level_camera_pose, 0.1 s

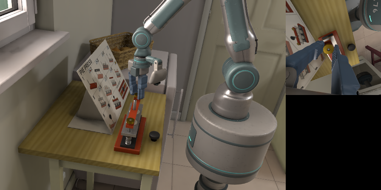R 52 565 1038, 6 100 -6, 68 -9 -73, 28. Base. Camera 710, 5 47 88, 99 -11 0
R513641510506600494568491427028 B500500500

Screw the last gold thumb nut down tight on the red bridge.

R511641509501600491521491403018
